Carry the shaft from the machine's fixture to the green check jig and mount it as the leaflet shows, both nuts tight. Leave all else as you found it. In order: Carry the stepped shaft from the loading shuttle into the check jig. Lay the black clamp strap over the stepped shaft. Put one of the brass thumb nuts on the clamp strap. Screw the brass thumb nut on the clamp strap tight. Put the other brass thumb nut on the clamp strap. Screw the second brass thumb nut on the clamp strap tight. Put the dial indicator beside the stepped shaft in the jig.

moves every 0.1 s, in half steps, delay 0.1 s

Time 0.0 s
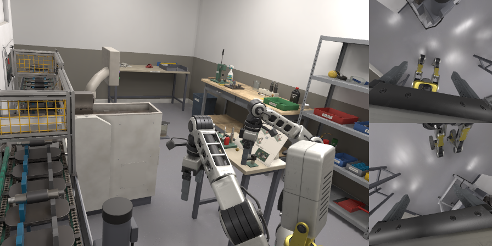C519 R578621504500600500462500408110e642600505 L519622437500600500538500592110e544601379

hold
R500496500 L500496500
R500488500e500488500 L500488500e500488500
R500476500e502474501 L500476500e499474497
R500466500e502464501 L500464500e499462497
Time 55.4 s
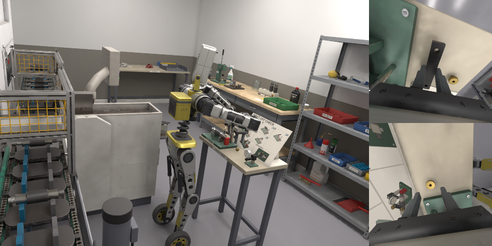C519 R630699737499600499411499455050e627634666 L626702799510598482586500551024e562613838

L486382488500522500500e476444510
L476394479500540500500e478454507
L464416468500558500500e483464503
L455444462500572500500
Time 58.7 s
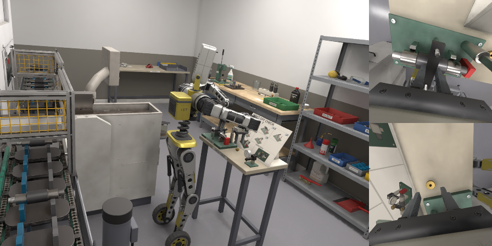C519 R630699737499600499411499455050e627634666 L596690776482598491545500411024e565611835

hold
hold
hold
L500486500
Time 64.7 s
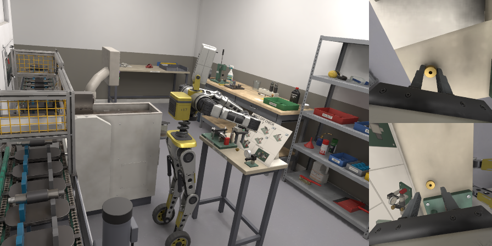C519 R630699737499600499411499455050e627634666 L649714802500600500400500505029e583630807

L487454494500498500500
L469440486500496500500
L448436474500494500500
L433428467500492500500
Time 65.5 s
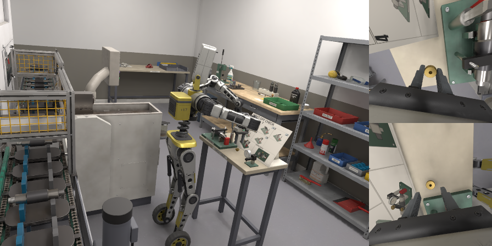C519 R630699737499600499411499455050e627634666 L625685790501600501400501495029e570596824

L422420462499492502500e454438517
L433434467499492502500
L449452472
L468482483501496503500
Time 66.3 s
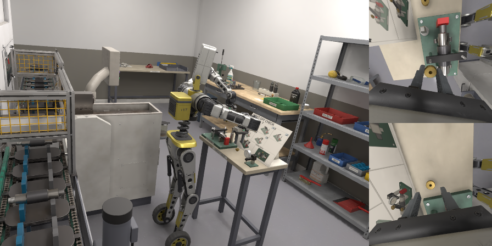C519 R630699737499600499411499455050e627634666 L608672782500600501401500489029e562584826

hold
L500520500498500499500
L500542500
L500548500
L501542498
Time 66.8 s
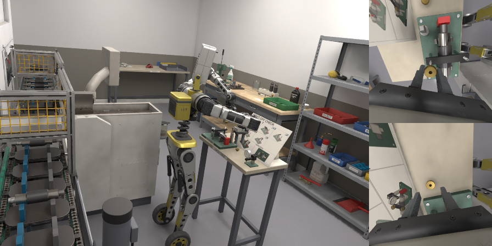C519 R630699737499600499411499455050e627634666 L608678782500600500401500489029e564587826

L501532498
L500524500
L500516500
L500512500
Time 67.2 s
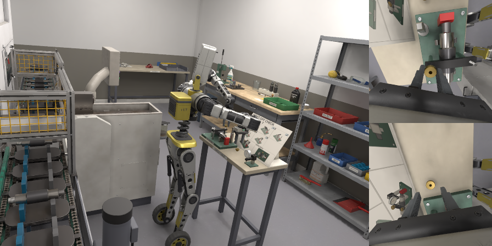C519 R629699737499600499411499455050e627634666 L608684782500600500401500489029e566590826

L500508500
L500508500500504500500
L500504500500526500500
L500502500500552500500
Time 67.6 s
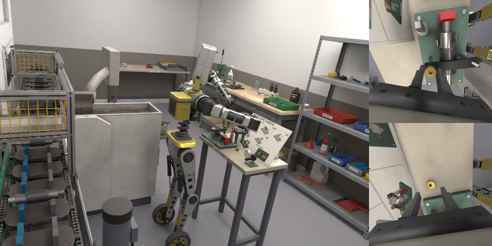C519 R629699737499600499411499455050e627634666 L608686782500600500400500492029e567591826

L500502500500578500500
L500502500500598500500
L500502500500608500500
L501502498500610500500e499514509
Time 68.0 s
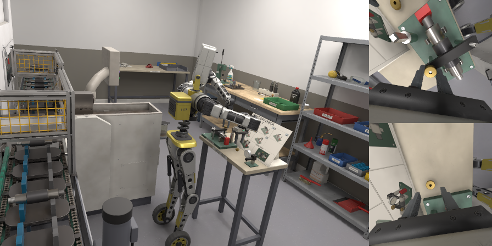C519 R629699737499600499411499455050e627634666 L608686782500600500415500552029e566595829

L501502498500610500500
L501502498500610500500
L500502500500610500500
L500502500500610500500e499510504
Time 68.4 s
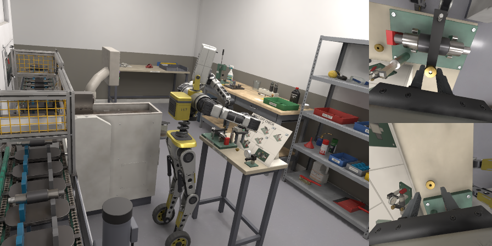C519 R629699737499600499411499455050e627634666 L608686782500600500481500598029e566599830

L501502498500610500500
L501502498500608500500
L501502498500608500500
L501502498500610500500
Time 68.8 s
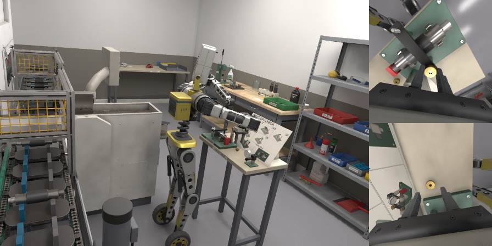C519 R629699737499600499411499455050e627634666 L608686782500600500559500581029e566601832

L501502498500610500500e501508503
L501502498500610500500
L501502498500610500500
L501502498500608500500
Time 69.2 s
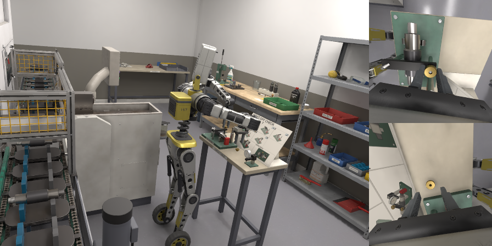C519 R629699737499600499411499455050e627634666 L608686782500600500599500510029e565603833

L501502498500608500500e503508499
L501504498500610500500
L501504498500610500500
L501504498500610500500e499504502
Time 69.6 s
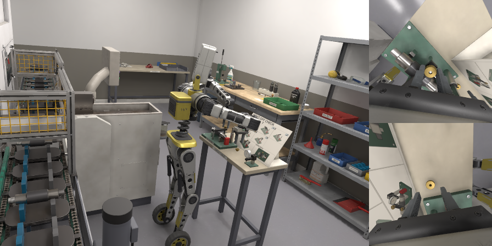C519 R629699737499600499411499455050e627634666 L608686782500600500575500434029e565605833

L501504498500610500500
L501504498500608500500
L500504500500608500500
L500504500500606500500
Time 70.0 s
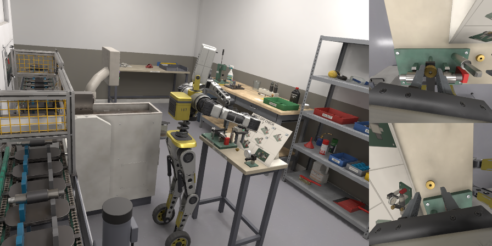C519 R629699737499600499411499455050e627634666 L608686782500600500502500400029e565607834

L501504498500588500500e499500502
L501502498500566500500
L501498498500536500500
L500494500500512500500
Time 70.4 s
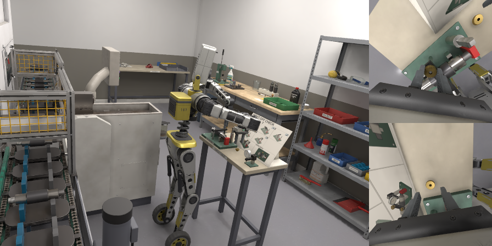C519 R629699737499600499411499455050e627634666 L608686782500600500446500416029e565607834

L500492500
hold
hold
L501492498500500500514
L501492498500500500513
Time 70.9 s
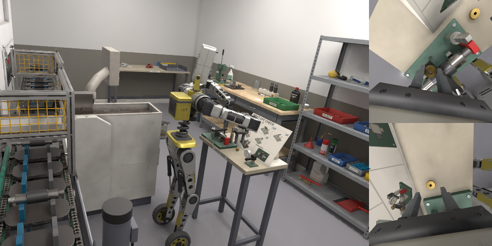C519 R630699737499600499411499455050e627634666 L608686782500600500444500417029e565607834

hold
hold
L499504502500486500500
L499504502500462500500
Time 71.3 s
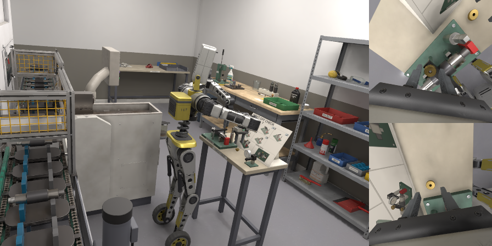C519 R630699737499600499411499455050e627634666 L608685782500600500445500416042e565607834

L498504499500436500500
L500504500500410500500
L500504500500396500500e503492495
L500504500500392500500
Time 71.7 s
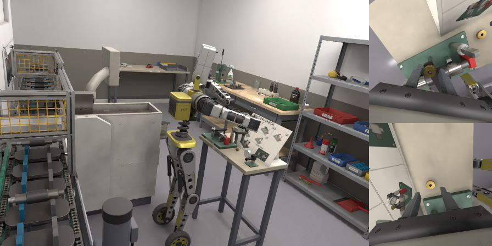C519 R630699737499600499411499455050e627634666 L608686782500600500497500400042e565606834

L500504500500392500500
L500502500500392500500
L500500500500392500500e499488497
L500500500500390500500
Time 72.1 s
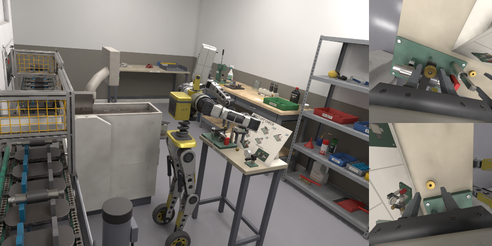C519 R630699737499600499411499455050e627634666 L608686782500600501571501430042e566605833

L500500500500390500500
L500500500500392500500
L500500500500392500500e499486497
L500500500500392500500
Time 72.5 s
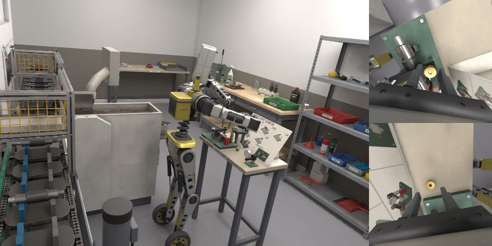C519 R629699737499600499411499455050e627634666 L608687782499600500600501505042e566603832

L500498500500392500500
L500500500500392500500
L500500500501392498500e501486496
L500500500501392498500
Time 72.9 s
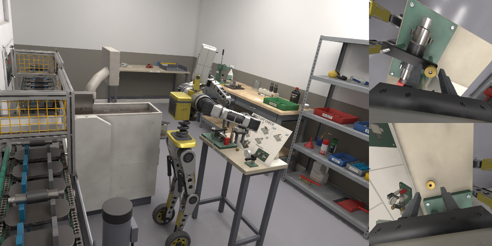C519 R630699737499600499411499455050e627634666 L608686782499600500564501577042e566601831

L500500500500392500500
L500500500500390500500e500486493
L500500500500390500500
L499500497500392500500
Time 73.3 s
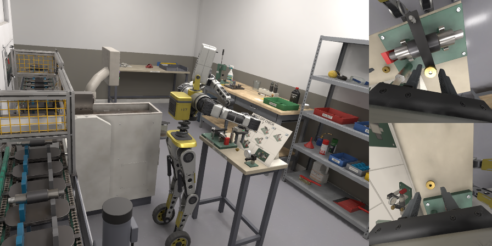C519 R629700737499600499411499455050e627634666 L608686782500600500486500599042e566598830

L500500500500392500500e501482491
L500500500500392500500
L500500500500402500500
L500500500500422500500
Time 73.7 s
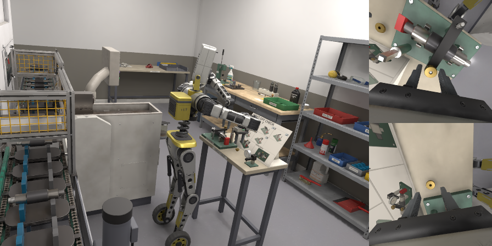C519 R630699737499600499411499455050e627634666 L608686782500600500419500558042e567595828

L500500500500450500460
L500500500500478500460
L501500498500496500471
hold
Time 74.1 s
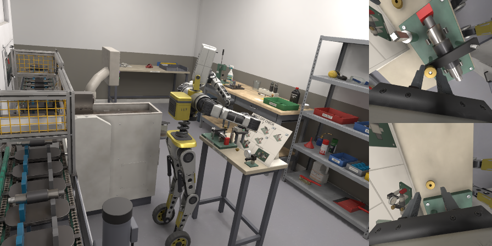C519 R629699737499600499411499455050e627634666 L608686782500600500405500530028e567594827

L500500500500514500500
L500500500500538500500
L501500498500568500500
L501500498500594500500e500512507
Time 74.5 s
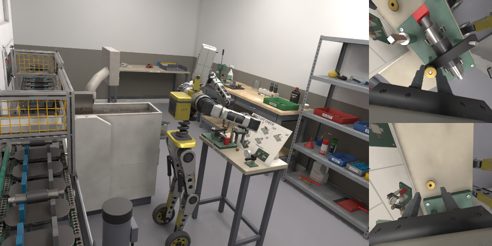C519 R629699737499600499411499455050e627634666 L608686782500600500413500549028e566595828

L501500498500606500500
L501500498500610500500
L501500498500612500500
L501500498500612500500e499510504
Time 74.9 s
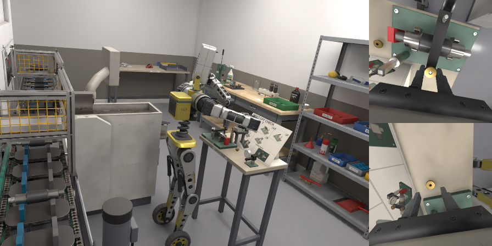C519 R629699737499600499411499455050e627634666 L608686782500600500474500597028e566599830

L501500498500612500500
L501500498500612500500
L501500498500610500500
L501500498500610500500e499508504
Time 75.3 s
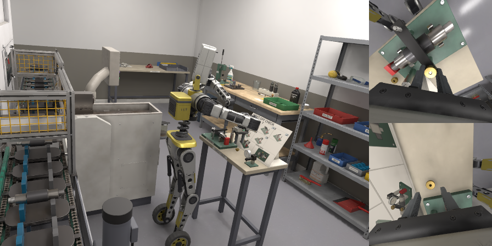C519 R629699737499600499411499455050e627634666 L608687782500600500555500583028e566601832

L501500498500612500500
L501500498500612500500
L501500498500612500500
L501500498500612500500e498504503
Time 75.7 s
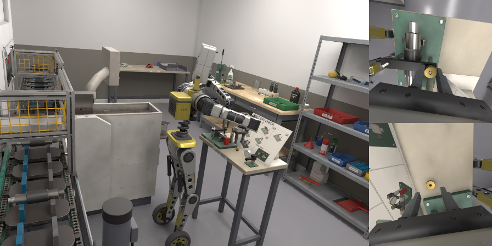C519 R629699737499600499411499455050e627634666 L608687782500600501599500514028e566604833

L501500498500610500500
L501500498500610500500
L501500498499612502500
L501500498500612500500e500502500
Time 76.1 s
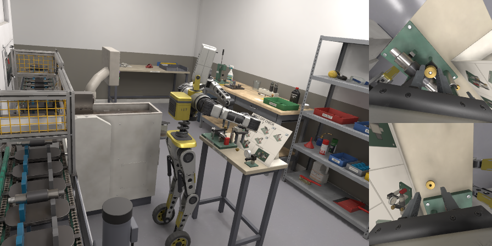C519 R629699737499600499411499455050e627634666 L608687782500600501576500435028e565606833

L501500498500612500500
L501500498500612500500
L501500498500612500500
L500500500500610500500
